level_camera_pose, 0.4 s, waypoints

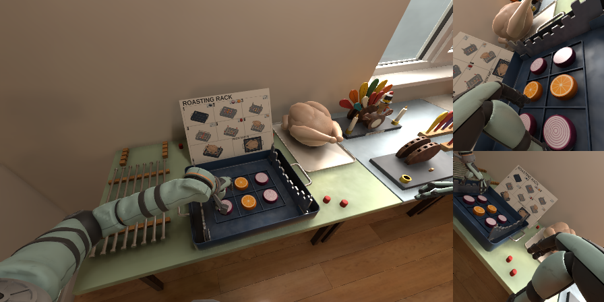R 458 376 189, -20 98 1, -41 -9 91, 80, tips 12 -7 104, 17 85 105, 3 85 106. L -24 538 345, 0 100 1, -51 0 -86, 79, tips 13 7 104, 18 -82 106, 3 -86 105. Base. Head 16 37. Camera 628, -2 68 73, 100 3 0
R615594297480598501459491591080t500500500i500500500m500500500 L494634336500600501449500414079t500500500i500500500m500500500 B500500500 E500500

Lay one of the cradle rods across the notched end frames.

R615594297481598501459491591080 L492632337499600500448500415070t500493500i500500499m500507500
